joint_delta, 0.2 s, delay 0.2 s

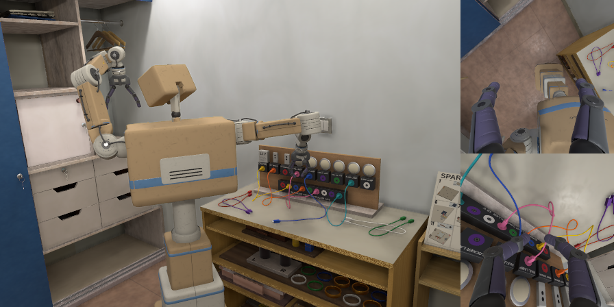R joints 77 128 -83 116 -66 6 6, 143 -621 188, 29 -5 -95, 27 96 3, 23, tips 0 -20 146, 0 20 147. L joints 161 13 -147 66 79 115 13, 333 198 588, 15 -1 -99, 0 -100 1, 126, tips 0 75 146, 0 -74 147. Torso joints 587. Base. Camera -1449 217 741, 93 -28 -23, -30 -95 -5

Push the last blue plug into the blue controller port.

R473517404513534609100501t500500500i500500500 L500500500500501500500500 B500500500
